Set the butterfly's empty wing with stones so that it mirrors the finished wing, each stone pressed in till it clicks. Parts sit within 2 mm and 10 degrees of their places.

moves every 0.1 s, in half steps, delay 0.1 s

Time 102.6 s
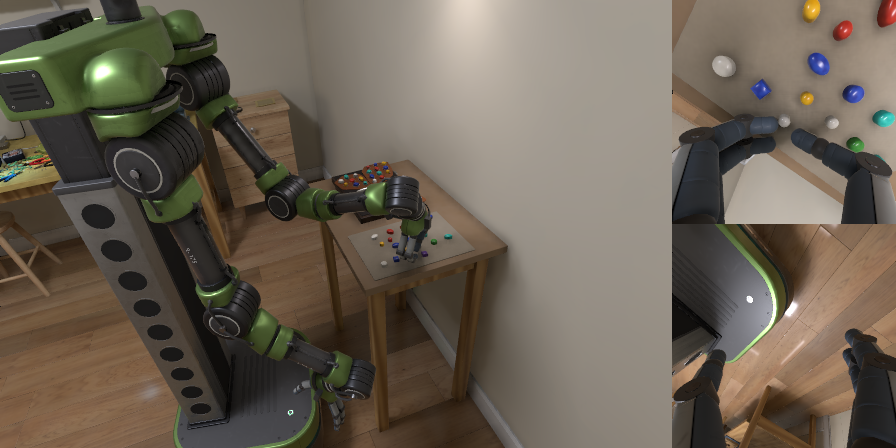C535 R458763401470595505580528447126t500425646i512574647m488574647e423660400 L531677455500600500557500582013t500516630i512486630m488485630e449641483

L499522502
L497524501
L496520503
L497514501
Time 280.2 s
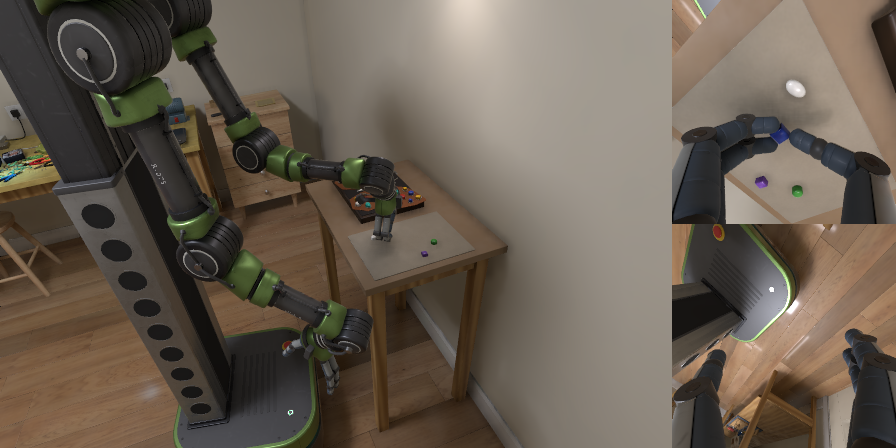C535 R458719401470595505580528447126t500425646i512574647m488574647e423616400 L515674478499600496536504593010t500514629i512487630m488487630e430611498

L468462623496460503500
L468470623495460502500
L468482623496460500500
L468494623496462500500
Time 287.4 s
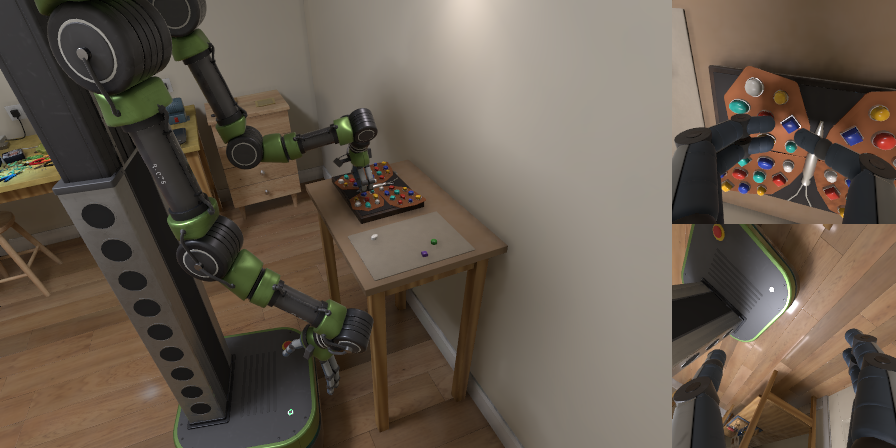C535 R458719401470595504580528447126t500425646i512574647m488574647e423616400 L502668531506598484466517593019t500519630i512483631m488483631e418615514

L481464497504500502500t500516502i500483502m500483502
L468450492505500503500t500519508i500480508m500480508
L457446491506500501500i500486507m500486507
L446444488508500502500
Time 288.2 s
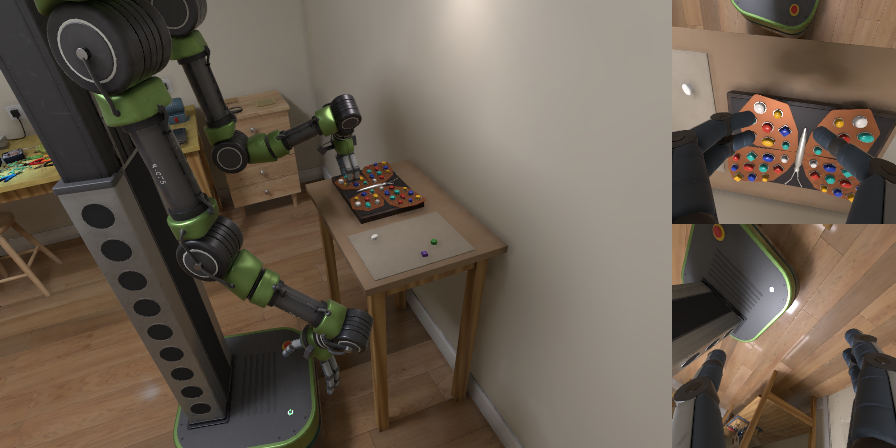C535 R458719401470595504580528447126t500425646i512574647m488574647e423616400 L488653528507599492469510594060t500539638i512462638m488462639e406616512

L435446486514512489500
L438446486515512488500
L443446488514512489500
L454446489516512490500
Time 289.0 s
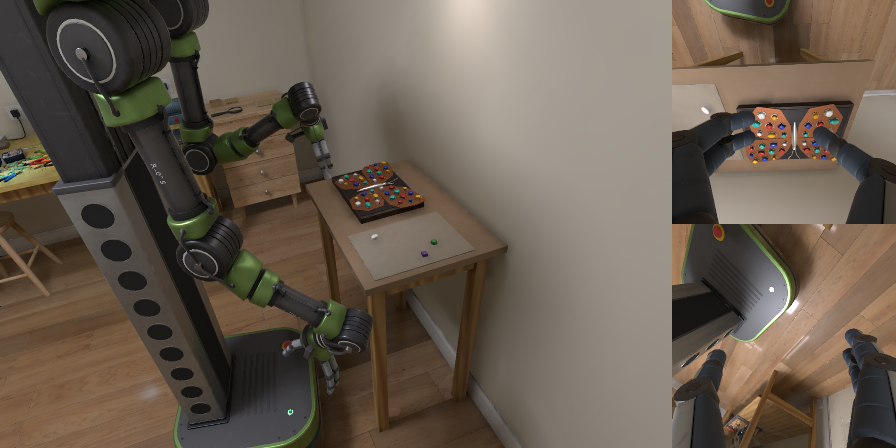C535 R458719401470595504580528447126t500425646i512574647m488574647e423616400 L473636525518598507481496598060t500539638i512462638m488462639e387616513

hold
hold
L498498499
hold
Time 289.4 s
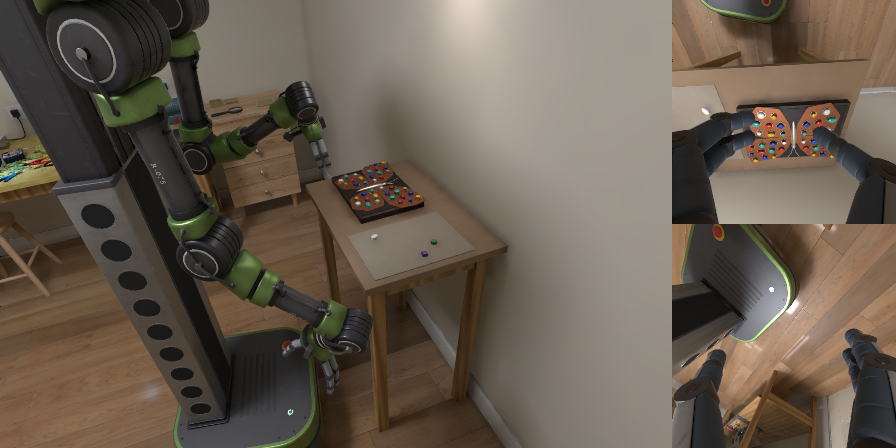C535 R458719401470595504580528447126t500425646i512574647m488574647e423616400 L472636525518598508481495598060t500539638i512462638m488462639e386616513

hold
hold
hold
hold
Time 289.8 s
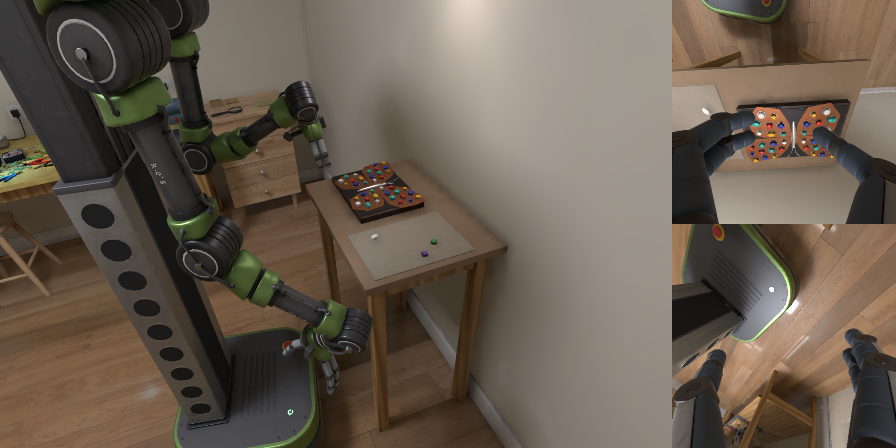C535 R458719401470595504580528447126t500425646i512574647m488574647e423616400 L472636525518598508481495598060t500539638i512462638m488462639e386616513

hold
hold
hold
hold
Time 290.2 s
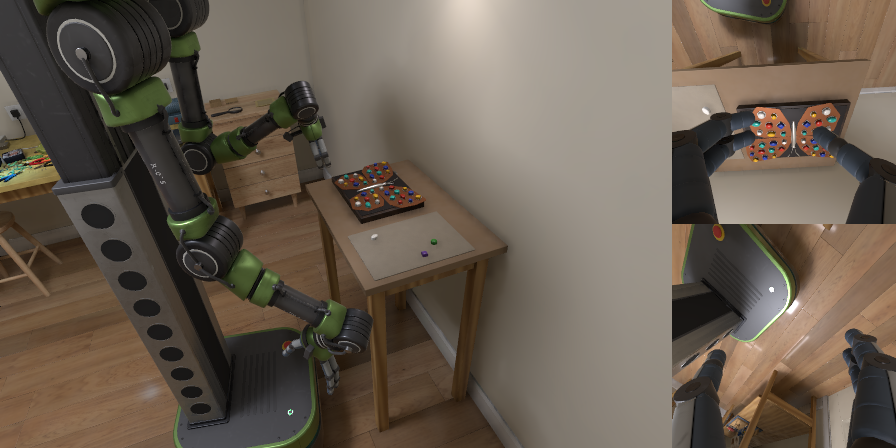C535 R458719401470595504580528447126t500425646i512574647m488574647e423616400 L472636525518598508481495598060t500539638i512462638m488462639e387616513

done
